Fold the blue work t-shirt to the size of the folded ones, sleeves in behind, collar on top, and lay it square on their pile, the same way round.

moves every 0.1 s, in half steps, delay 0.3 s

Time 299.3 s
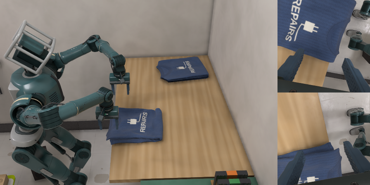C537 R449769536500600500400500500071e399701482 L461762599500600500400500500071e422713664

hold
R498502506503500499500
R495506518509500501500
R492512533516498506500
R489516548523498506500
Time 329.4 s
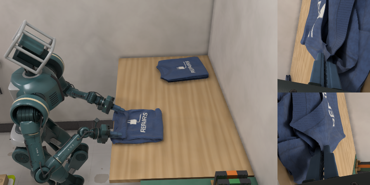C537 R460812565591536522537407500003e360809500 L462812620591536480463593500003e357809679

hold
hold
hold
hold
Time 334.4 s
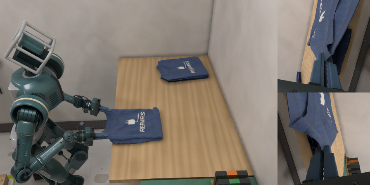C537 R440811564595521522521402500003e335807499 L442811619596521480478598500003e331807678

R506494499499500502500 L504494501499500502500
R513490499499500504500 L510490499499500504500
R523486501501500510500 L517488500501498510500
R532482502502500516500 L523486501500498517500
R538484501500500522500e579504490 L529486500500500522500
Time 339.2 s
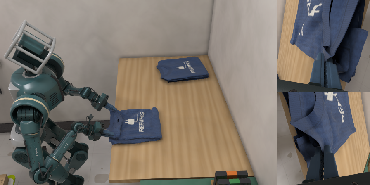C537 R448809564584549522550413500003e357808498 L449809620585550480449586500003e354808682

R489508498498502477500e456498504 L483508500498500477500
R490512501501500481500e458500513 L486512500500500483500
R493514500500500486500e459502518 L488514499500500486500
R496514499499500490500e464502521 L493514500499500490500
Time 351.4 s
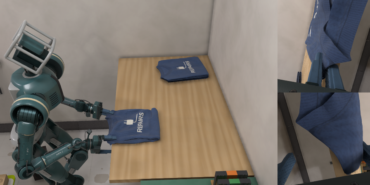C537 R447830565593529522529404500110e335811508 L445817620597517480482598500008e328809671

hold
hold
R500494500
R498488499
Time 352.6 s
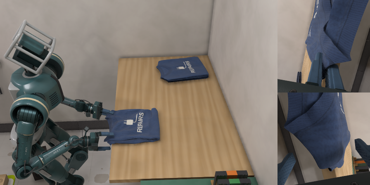C537 R445822565595523522524403500110e333810508 L445817620597517480482598500008e328808671

R499492502
hold
hold
hold
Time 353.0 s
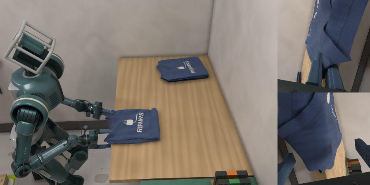C537 R445817566596517522518402500110e331810510 L445817620597517480482598500008e328809671

R506500499500500500493
R508500498
R506500499500500500493
hold
R500500500500500500493
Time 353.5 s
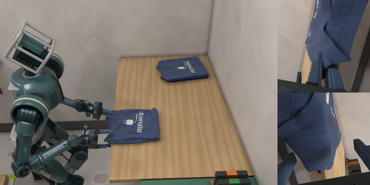C537 R446817566596517522517402500103e331810510 L445817620597517480482598500008e328809671

hold
R500500500500500500493
hold
R500500500500500500493
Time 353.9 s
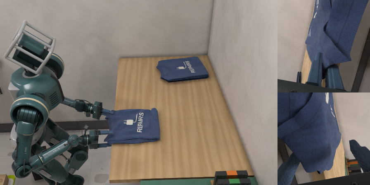C537 R446817565596517522518402500092e332810510 L445817620597517480482598500008e328809671

hold
R500500500500500500493
hold
R500500500500500500493
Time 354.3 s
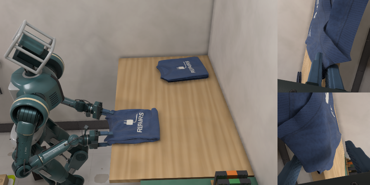C537 R446817565596517522518402500078e332810510 L445817620597517480482598500008e328809671

hold
R500500500500500500493
hold
R500500500500500500493
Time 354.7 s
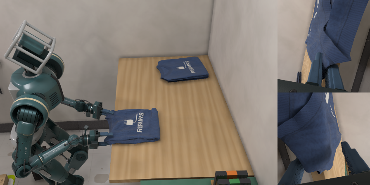C537 R446817565596517522517402500063e332810510 L445817620597517480482598500008e328809671

hold
R500500500500500500493
hold
R500500500500500500493
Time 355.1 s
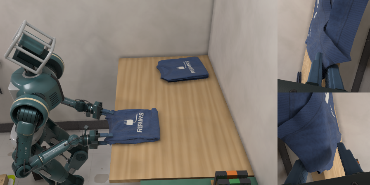C537 R446817565596517522517402500049e332810510 L445817620597517480482598500008e328809671

hold
R500500500500500500493
hold
R500498500500500500493
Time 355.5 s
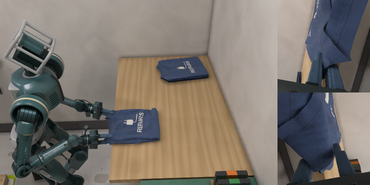C537 R446817565596517522518402500035e332810510 L445817620597517480482598500008e328809671

hold
R502498501500500500493
hold
R503496499501500498494
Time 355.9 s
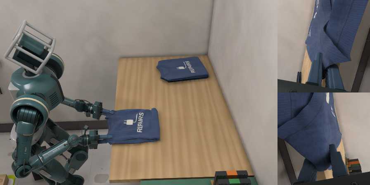C537 R446817565596517522518402500022e332810510 L445817620597517480482598500008e328809671

hold
R503498499498500499496
hold
R503498499501500498497
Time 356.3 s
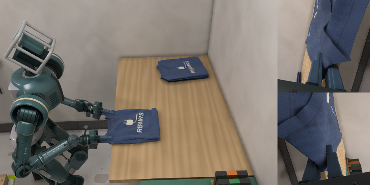C537 R446817565596518522518402499011e332810510 L445817620597517480482598500008e328809671

R503498499501500498500
hold
hold
hold
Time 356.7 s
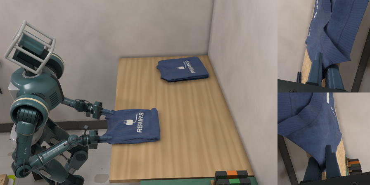C537 R446817565596517522518402499008e332810510 L445817620597517480482598500008e328809671

hold
R502492501 L500494500
R500486500 L498488499
R497482501500500500497 L498482499
R497476501 L500474500
R498468499e517500482 L502468501
R503466499e522500481 L504464501
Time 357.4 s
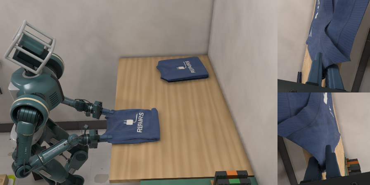C537 R446816565596517522518402499008e332810509 L444816620596518480482598500008e328808671

R507460500 L508460498
R510456499 L513458499
R514454500 L516454501e543502519
R517454500 L519454501e547500520
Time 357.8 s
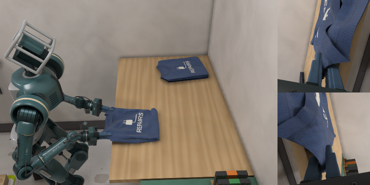C537 R446809565596517522518402499008e335810506 L445809620597517480482598500008e331808675

R519454501 L520454499
R519456501 L520454499
R520456499499500497500e547502495 L522458500
R522458500 L522458500
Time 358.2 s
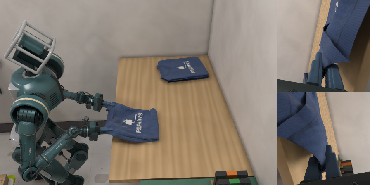C537 R449799565596517521518402499008e343811504 L448800620597517480482598500008e340809679

R522462500 L522462500499500497500
R520466499 L522466500
R518470498499500497500 L519472501501500498500e537496503
R517476500 L514476500501500498500
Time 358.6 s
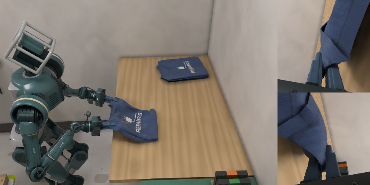C537 R453790565596517521517401500008e353811504 L453790620596517480482598500008e350809679

R513482502 L512482501
R509488501 L509486501
R506492499501500498500
R501498498
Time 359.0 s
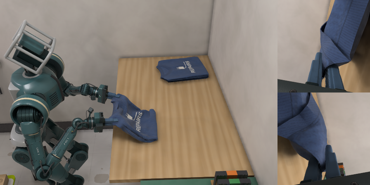C537 R457783565596516521516401500008e360811505 L457784620597516480484599500008e358809679

hold
hold
hold
hold
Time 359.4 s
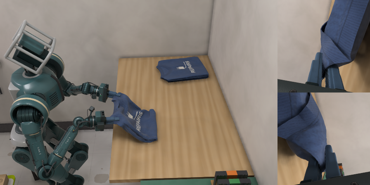C537 R459782565596515521516401499008e362811506 L458782620597516480484599500008e360809679

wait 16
R504492501 L506492499
R509486501 L510486499
R514480500 L514480500
R517474500e538492497 L519474501500498500500
R522466500e549490499 L522466500
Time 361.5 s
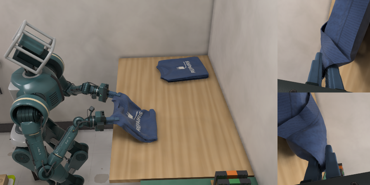C537 R459781565596515521516401499008e363811506 L458781620597516480484599500008e360809679

R527462499499500502500e552490506 L526462501500498500500
R532458500e555488511 L531458501502498501500
R534454499 L536454500502498501500
R537452499 L539452500500496500500
